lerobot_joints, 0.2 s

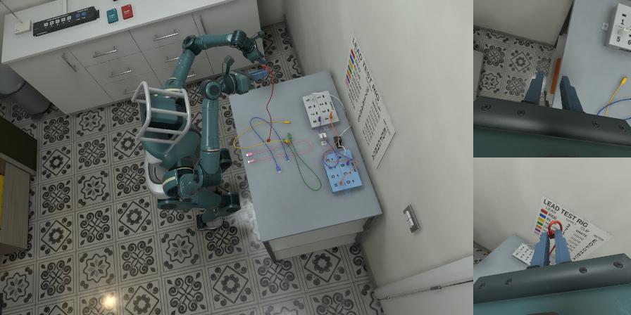R joints 149 19 -86 69 -90 74 8, 482 -38 609, 91 27 -31, 41 -74 54, 11. L joints 90 64 -65 100 -101 93 33, 524 354 177, 44 0 -90, 0 -100 0, 29. Torso joints 253. Base. Camera 402 -819 1699, -6 41 -91, 97 -20 -16
{"right_j1.pos": 149.1, "right_j2.pos": 18.9, "right_j3.pos": -85.8, "right_j4.pos": 68.9, "right_j5.pos": -90.1, "right_j6.pos": 74.3, "right_j7.pos": 8.4, "right_grip.pos": 10, "left_j1.pos": 89.8, "left_j2.pos": 64.2, "left_j3.pos": -64.7, "left_j4.pos": 99.6, "left_j5.pos": -100.7, "left_j6.pos": 92.9, "left_j7.pos": 32.8, "left_grip.pos": 27, "t1.pos": 253.0, "forward.pos": 0.0, "left.pos": 0.0, "turn_left.pos": 0.0}

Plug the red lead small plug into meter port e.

{"right_j1.pos": 148.4, "right_j2.pos": 15.6, "right_j3.pos": -86.6, "right_j4.pos": 71.3, "right_j5.pos": -92.0, "right_j6.pos": 73.1, "right_j7.pos": 14.2, "right_grip.pos": 0, "left_j1.pos": 89.8, "left_j2.pos": 64.2, "left_j3.pos": -64.7, "left_j4.pos": 99.6, "left_j5.pos": -100.6, "left_j6.pos": 92.9, "left_j7.pos": 32.8, "left_grip.pos": 27, "t1.pos": 253.0, "forward.pos": 0.0, "left.pos": -0.1, "turn_left.pos": 0.0}
